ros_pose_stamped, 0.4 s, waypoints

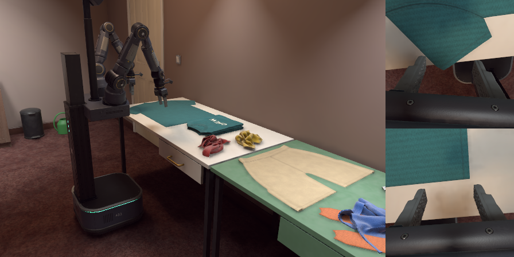R 386 -230 941, 19 0 -98, 0 -100 0, 65. L 334 220 942, 0 0 -100, -19 -98 0, 64. Base. Camera -593 -2051 1491, 53 78 -33, 83 -56 2
right_pose: {position: {x: 0.3865, y: -0.2303, z: 0.9415}, orientation: {x: -0.995, y: 0.000, z: -0.097, w: 0.002}}
right_gripper: {position: 0.0647}
left_pose: {position: {x: 0.3339, y: 0.2196, z: 0.9424}, orientation: {x: -0.995, y: 0.097, z: 0.000, w: 0.001}}
left_gripper: {position: 0.0643}
base: {forward: 0.0000, left: 0.0000, turn_left: 0.000}

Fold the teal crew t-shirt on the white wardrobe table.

right_pose: {position: {x: 0.3829, y: -0.2376, z: 0.8711}, orientation: {x: -0.990, y: 0.000, z: -0.138, w: 0.000}}
right_gripper: {position: 0.0544}
left_pose: {position: {x: 0.3076, y: 0.2279, z: 0.8724}, orientation: {x: -0.990, y: 0.138, z: 0.002, w: 0.000}}
left_gripper: {position: 0.0537}
base: {forward: 0.0001, left: 0.0001, turn_left: 0.000}
